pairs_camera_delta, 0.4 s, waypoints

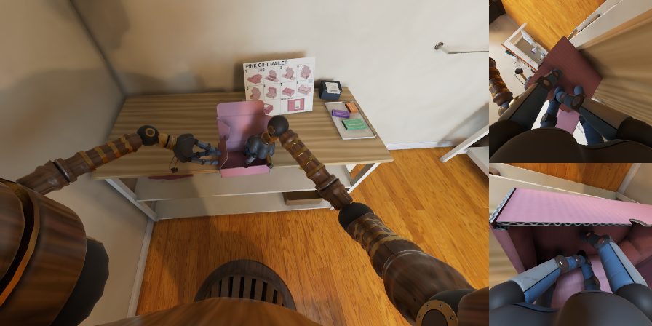R 38 -33 975, -32 38 87, -81 -58 -5, 0, tips 0 27 160, 34 5 187, -1 36 190, -32 3 187. L -154 -32 901, 80 27 54, -59 52 62, 0, tips 0 -26 162, 32 -5 190, 0 -35 190, -28 -2 189. Base. Head 8 55. Camera 1608, 0 -57 -82

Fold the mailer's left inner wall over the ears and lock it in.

R: position x=-1 y=+6 z=+7 rotation rx=-0.7 ry=+0.1 rz=-0.1 thumb thumb_x=+0 thumb_y=+1 thumb_z=-1 index index_x=+9 index_y=-3 index_z=+3 middle middle_x=+0 middle_y=-2 middle_z=+0 ring ring_x=-16 ring_y=-6 ring_z=+4 | L: position x=+1 y=+2 z=+2 rotation rx=-1.9 ry=-13.2 rz=+9.2 thumb thumb_x=+0 thumb_y=-1 thumb_z=-1 index index_x=+0 index_y=+0 index_z=+0 middle middle_x=-1 middle_y=+5 middle_z=+0 ring ring_x=-3 ring_y=-2 ring_z=+0 | base forward=+0 left=+0 turn_left=+0.0 | head pan=+0.2 tilt=+0.0
